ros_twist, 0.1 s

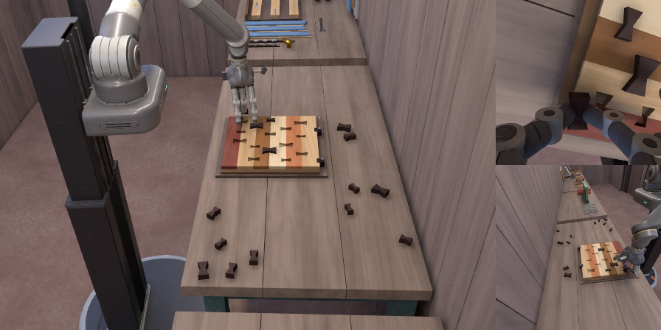R 390 396 75, 1 -7 -100, 15 -99 7, 7, tips 0 -16 176, 30 96 176, 0 15 177, -30 100 175. Base. Camera 419 -1309 1077, -1 80 -60, 100 -2 -4

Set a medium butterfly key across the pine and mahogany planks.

twist: {linear: {x: -0.008, y: -0.086, z: -0.026}, angular: {x: -0.04, y: -0.04, z: -0.61}}
gripper: {position: 0.000}
thumb: {thumb_x: 0.000, thumb_y: 0.000, thumb_z: 0.000}
index: {index_x: 0.000, index_y: 0.000, index_z: 0.000}
middle: {middle_x: 0.000, middle_y: 0.000, middle_z: 0.000}
ring: {ring_x: 0.000, ring_y: 0.000, ring_z: 0.000}
cmd_vel: {linear: {x: 0.000, y: 0.000}, angular: {z: 0.00}}
